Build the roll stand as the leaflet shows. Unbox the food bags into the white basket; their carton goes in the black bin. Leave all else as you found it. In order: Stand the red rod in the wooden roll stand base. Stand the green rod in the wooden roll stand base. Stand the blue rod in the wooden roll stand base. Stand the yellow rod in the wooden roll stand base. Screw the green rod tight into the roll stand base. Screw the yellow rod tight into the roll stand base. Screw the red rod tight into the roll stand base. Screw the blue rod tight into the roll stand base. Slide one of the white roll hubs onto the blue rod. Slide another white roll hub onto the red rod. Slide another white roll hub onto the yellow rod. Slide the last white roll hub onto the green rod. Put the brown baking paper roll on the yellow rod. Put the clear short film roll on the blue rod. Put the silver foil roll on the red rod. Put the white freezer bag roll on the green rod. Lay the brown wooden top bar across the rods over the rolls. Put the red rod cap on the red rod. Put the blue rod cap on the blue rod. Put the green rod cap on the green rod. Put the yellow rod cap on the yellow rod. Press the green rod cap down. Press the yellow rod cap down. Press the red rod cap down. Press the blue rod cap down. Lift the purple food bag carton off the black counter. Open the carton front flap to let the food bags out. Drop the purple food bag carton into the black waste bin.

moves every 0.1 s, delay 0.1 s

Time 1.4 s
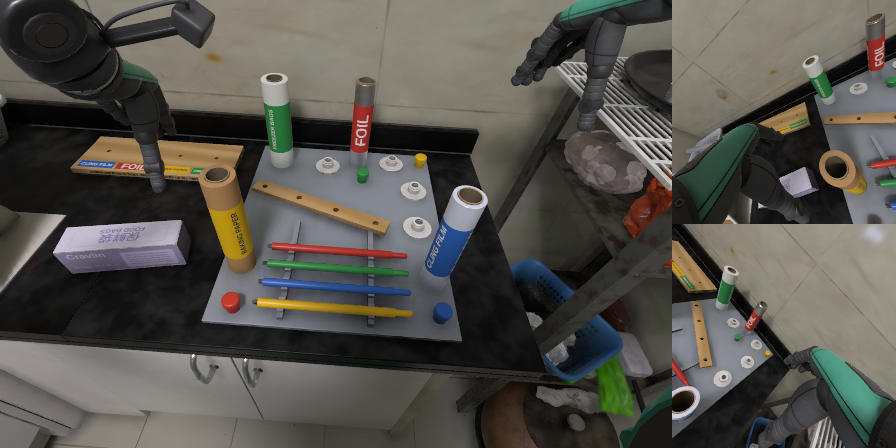C547 R569547347500600500477500597096t515488623i521606624m504606625r487607622l472604602e620512252 L447565339501600501524500403096t515512623i521394624m504394625r488393622l472396602e392549262 E485540

hold
E507501
E526505
E554510
E586516
E615521
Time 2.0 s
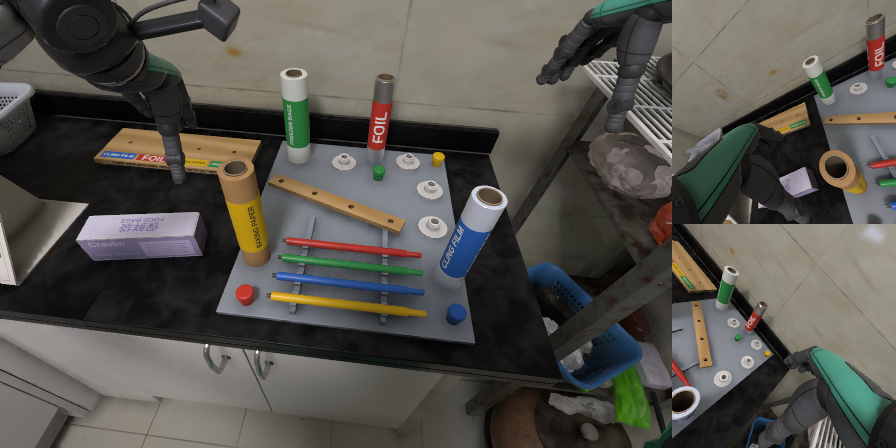C549 R583547338500600500488500599096t515488623i521606624m504606625r487607622l472604602e622512238 L460564344501600501512500401096t515512623i521394624m504394625r488393622l472396602e397548275 E492541

E640526
E658529
E669531
E670532
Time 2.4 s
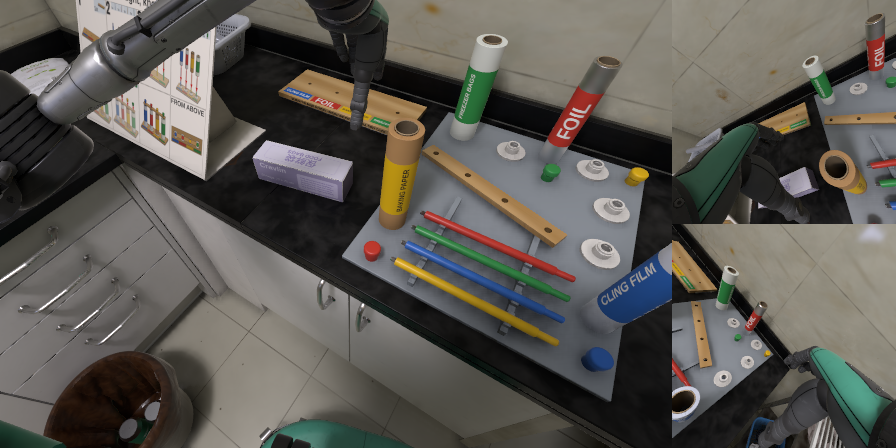C554 R632545264500600500552500586096t515488623i521606624m504606625r487607622l472604602e602509161 L539562344501600500449500414096t515512623i521394624m504394625r488393622l472396602e447546328 E530548

E663531
E648528
E626523
E597518
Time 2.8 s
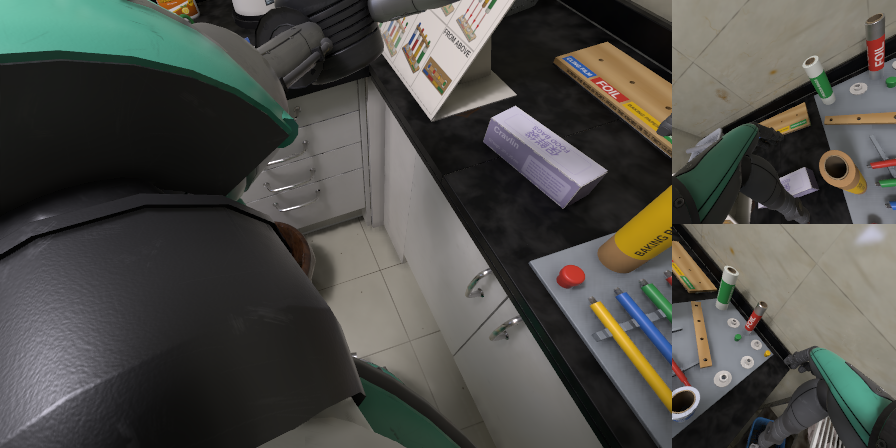C557 R629544186500600500590500543096t515488623i521606624m504606625r487607622l472604602e547508116 L595561304501600499410500456096t515512623i521394624m504394625r488393622l472396602e509545341 E563554

E563512
hold
hold
hold
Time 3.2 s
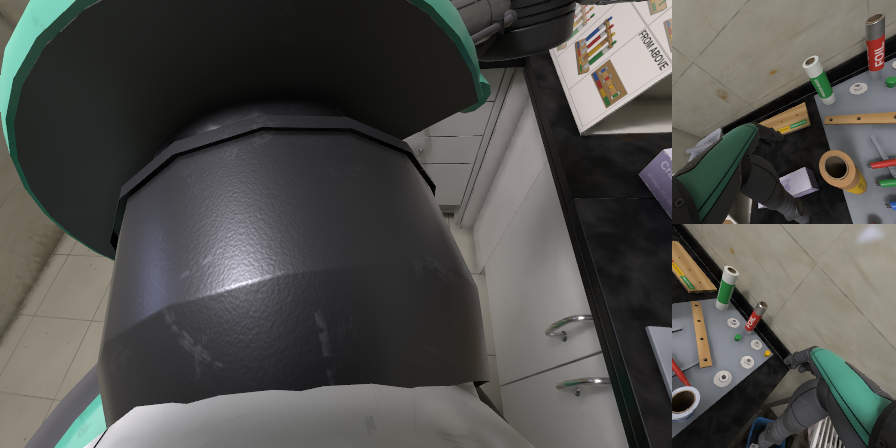C557 R612543152500600500599500517096t515488623i521606624m504606625r487607622l472604602e514508108 L612560275501600499402500483096t515512623i521394624m504394625r488393622l472396602e539545334 E579557

hold
hold
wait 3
Li501500500r500511501l500502501
Li502500500m501500500r500542494l502524507
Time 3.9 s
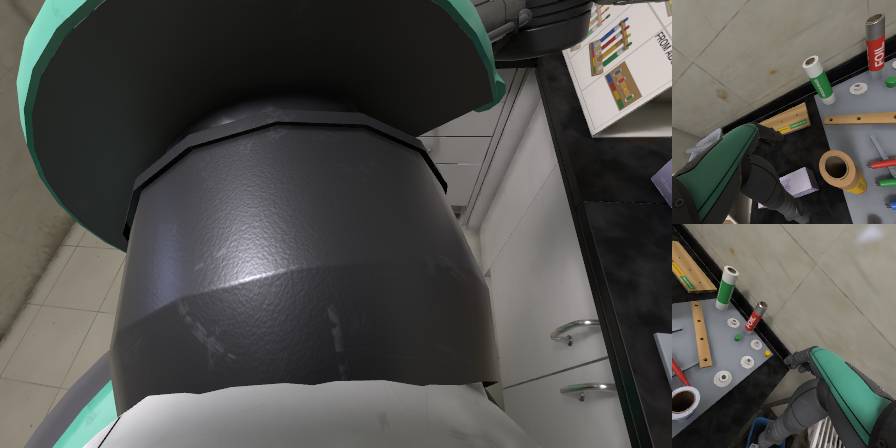C558 R611543151500600500599500516096t515488623i521606624m504606625r487607622l472604602e513508107 L612560274501600499401500483096t515512623i522395624m504394625r487402622l472398604e540545334 E580557

Li502500500m502500500r502563467l506554496
Lr503549448l507560468
Lr502521458l504536455
Ll501510466
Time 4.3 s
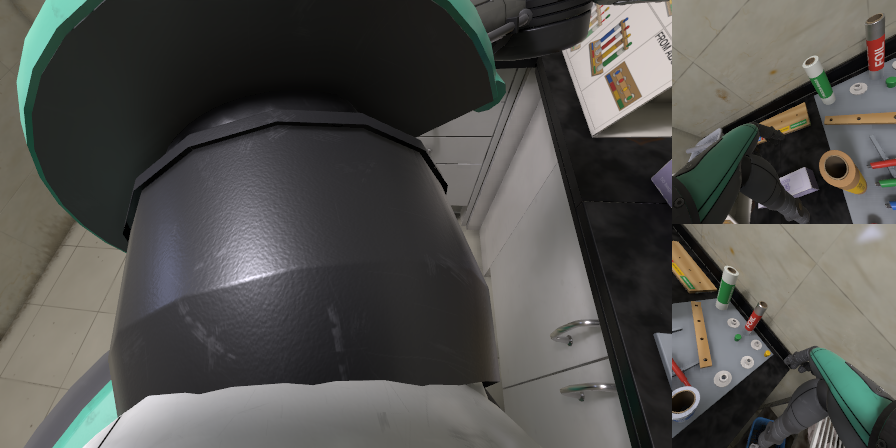C558 R611543151500600500599500516096t515488623i521606624m504606625r487607622l472604602e513508107 L612560274501600499401500483096t515512623i523394624m506394625r490461572l478462569e540545334 E580557

Ll500500487
Lr500500498
R500498500 L500498500r500500498l501500498
R499493500e502501498 L499493500r500500498e499499497
